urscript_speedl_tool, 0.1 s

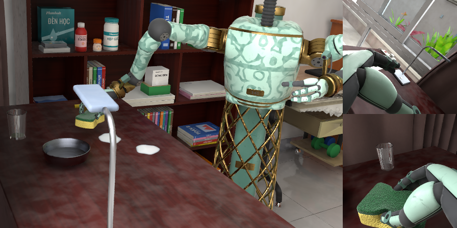R -227 494 1310, -22 67 -71, -96 -3 26, 38, tips 13 13 105, 18 63 106, 3 65 106. L 338 288 1067, -99 15 -1, -1 -2 100, 81, tips 13 10 103, 18 -89 104, 3 -89 105. Camera 567, 3 34 94, 100 -9 0

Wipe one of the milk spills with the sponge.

speedl(in_tool([0.000, 0.000, 0.000, 0.00, 0.00, 0.00]), a=5) # right
rq_move(180) # right
set_thumb([0.000, 0.000, 0.000]) # right
set_index([0.000, 0.000, 0.000]) # right
set_middle([0.000, 0.000, 0.000]) # right
speedl(in_tool([0.000, 0.000, 0.000, 0.00, 0.00, 0.00]), a=5) # left
rq_move(0) # left
set_thumb([0.000, 0.000, 0.000]) # left
set_index([0.000, 0.000, 0.000]) # left
set_middle([0.000, 0.000, 0.000]) # left
